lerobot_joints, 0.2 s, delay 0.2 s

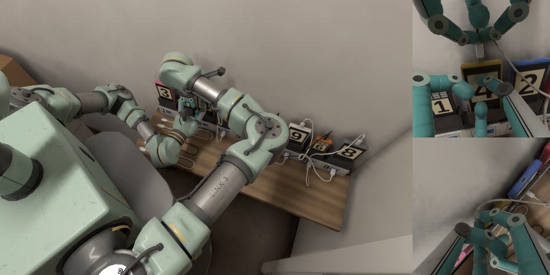R joints 84 -2 -90 98 83 -102 -74, 511 150 1041, 51 20 -84, -74 -39 -55, 12, tips 0 27 100, 8 1 141, -7 1 140. L joints 40 26 -94 116 6 -144 -96, 488 144 974, 95 31 0, 28 -86 42, 11, tips 0 -1 146, 16 -10 108, -17 -10 109. Torso joints 449. Base. Camera 169 -295 1705, 28 39 -88, 75 -66 -5
{"right_j1.pos": 84.2, "right_j2.pos": -1.6, "right_j3.pos": -89.7, "right_j4.pos": 97.9, "right_j5.pos": 83.2, "right_j6.pos": -102.0, "right_j7.pos": -74.3, "right_grip.pos": 9, "right_thumb_x.pos": 0.0, "right_thumb_y.pos": 27.2, "right_thumb_z.pos": 99.6, "right_index_x.pos": 7.8, "right_index_y.pos": 0.9, "right_index_z.pos": 140.7, "right_middle_x.pos": -7.3, "right_middle_y.pos": 0.5, "right_middle_z.pos": 140.4, "left_j1.pos": 39.6, "left_j2.pos": 25.7, "left_j3.pos": -94.0, "left_j4.pos": 116.0, "left_j5.pos": 5.5, "left_j6.pos": -144.0, "left_j7.pos": -95.9, "left_grip.pos": 7, "left_thumb_x.pos": 0.0, "left_thumb_y.pos": -1.2, "left_thumb_z.pos": 145.9, "left_index_x.pos": 16.3, "left_index_y.pos": -9.5, "left_index_z.pos": 108.4, "left_middle_x.pos": -17.0, "left_middle_y.pos": -10.1, "left_middle_z.pos": 108.6, "t1.pos": 448.6, "forward.pos": 0.0, "left.pos": 0.0, "turn_left.pos": 0.0}

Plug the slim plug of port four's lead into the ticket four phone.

{"right_j1.pos": 84.1, "right_j2.pos": -1.7, "right_j3.pos": -89.7, "right_j4.pos": 97.6, "right_j5.pos": 83.1, "right_j6.pos": -101.9, "right_j7.pos": -74.5, "right_grip.pos": 0, "right_thumb_x.pos": 0.0, "right_thumb_y.pos": 27.7, "right_thumb_z.pos": 99.7, "right_index_x.pos": -2.2, "right_index_y.pos": 0.5, "right_index_z.pos": 135.6, "right_middle_x.pos": 2.7, "right_middle_y.pos": 0.3, "right_middle_z.pos": 135.3, "left_j1.pos": 39.9, "left_j2.pos": 25.9, "left_j3.pos": -94.0, "left_j4.pos": 115.7, "left_j5.pos": 5.7, "left_j6.pos": -143.5, "left_j7.pos": -95.8, "left_grip.pos": 9, "left_thumb_x.pos": 0.0, "left_thumb_y.pos": 4.6, "left_thumb_z.pos": 149.1, "left_index_x.pos": 16.5, "left_index_y.pos": -9.8, "left_index_z.pos": 108.9, "left_middle_x.pos": -16.9, "left_middle_y.pos": -10.0, "left_middle_z.pos": 108.5, "t1.pos": 448.6, "forward.pos": 0.0, "left.pos": 0.0, "turn_left.pos": 0.0}
